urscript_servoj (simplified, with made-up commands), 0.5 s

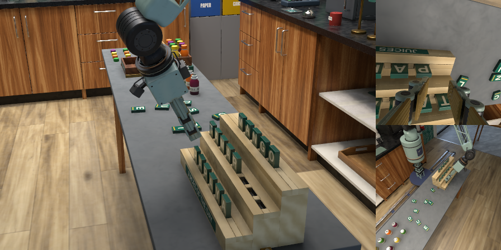R joints 11 57 85 -27 63 7, 771 -277 146, -41 -33 -85, 7 -94 33, 40. Torso joints 226. Camera 1034 858 642, -20 -90 -39, -97 23 -2
servoj([0.1875, 0.9869, 1.4831, -0.4630, 1.0971, 0.1147])
rq_move(197)
set_torso([0.226])

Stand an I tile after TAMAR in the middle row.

servoj([0.3369, 0.8897, 1.7472, -0.7563, 0.5484, 0.2819])
